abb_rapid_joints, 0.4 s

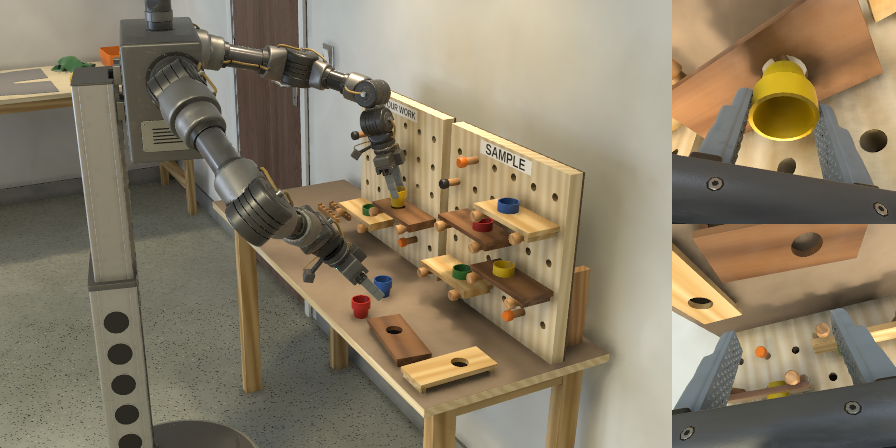R joints 34 62 -81 115 -5 -47 82, 474 -336 175, 64 9 -76, -15 99 0, 70. L joints 76 13 -92 59 -63 -17 99, 677 129 235, 28 -8 -96, 53 85 8, 48. Torso joints 924. Base. Camera -9 -2084 1076, 21 90 -38, 97 -23 -1
T_ROB_R: MoveAbsJ [34.3,62.3,-80.7,115.0,-4.5,-47.1,82.4], vmax, fine, tool0;
T_ROB_R: g_MoveTo 69.8;
T_ROB_L: MoveAbsJ [76.3,12.7,-92.1,58.5,-63.2,-16.5,99.2], vmax, fine, tool0;
T_ROB_L: g_MoveTo 47.9;
Set_torso [923.9];
Set_base [0.0,0.0,0.0];

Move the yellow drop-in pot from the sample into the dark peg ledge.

T_ROB_L: MoveAbsJ [75.6,12.2,-92.4,57.1,-62.2,-16.4,98.3], vmax, fine, tool0;
T_ROB_L: g_MoveTo 42.0;
